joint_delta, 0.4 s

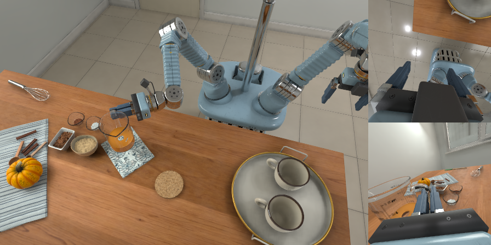R joints 33 17 45 102 -127 77 -68, 609 -432 137, 60 -80 0, -80 -59 -8, 10. L joints -13 -2 0 70 -22 114 5, 364 306 180, 0 0 -100, 0 -100 0, 94. Torso joints 239. Camera 995 -25 774, -54 -20 -82, -31 95 -2

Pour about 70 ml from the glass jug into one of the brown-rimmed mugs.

R502481525501494414491490 L500500500498500501500500
